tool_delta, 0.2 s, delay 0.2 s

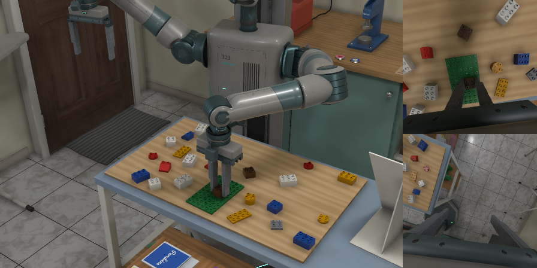R -392 739 1778, 0 100 0, -91 0 41, 128. L 25 973 1292, 1 100 -1, 78 -1 -63, 30. Base. Camera 1009, -2 52 86, 100 3 0

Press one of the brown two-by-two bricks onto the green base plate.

R500501500500500500500 L499502502500500500488 B500500500
